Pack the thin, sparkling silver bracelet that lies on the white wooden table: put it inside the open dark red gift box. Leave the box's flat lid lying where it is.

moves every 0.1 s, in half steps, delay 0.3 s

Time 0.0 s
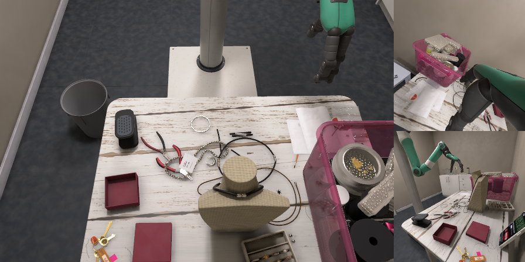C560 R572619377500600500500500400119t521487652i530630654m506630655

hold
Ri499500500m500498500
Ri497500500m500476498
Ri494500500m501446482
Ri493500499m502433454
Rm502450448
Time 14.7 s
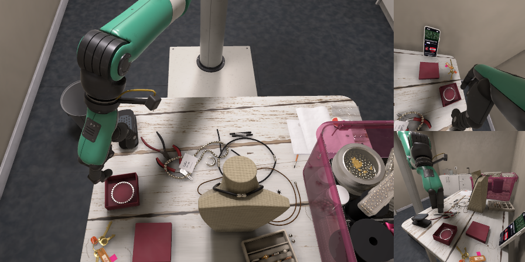C560 R455650324512598516441520422039t522517645i522599646m509554593

done
